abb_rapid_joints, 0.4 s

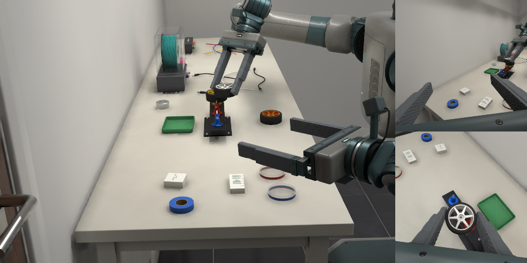R joints 93 37 -69 131 -100 80 47, 525 -28 126, 39 46 -80, 76 -65 0, 64. L joints -1 51 56 107 -59 83 -34, 452 525 197, 68 -73 -7, -73 -69 4, 128. Torso joints 493. Camera 543 1374 545, 4 -93 -36, -100 -3 -5
T_ROB_R: MoveAbsJ [92.5,36.7,-69.1,131.3,-100.3,79.6,46.9], vmax, fine, tool0;
T_ROB_R: g_MoveTo 64.1;
T_ROB_L: MoveAbsJ [-0.9,51.5,56.3,107.0,-58.5,82.9,-33.6], vmax, fine, tool0;
T_ROB_L: g_MoveTo 128.0;
Set_torso [493.5];

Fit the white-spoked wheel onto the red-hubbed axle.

T_ROB_R: MoveAbsJ [90.1,39.5,-71.4,129.7,-103.9,77.7,44.5], vmax, fine, tool0;
T_ROB_R: g_MoveTo 54.1;
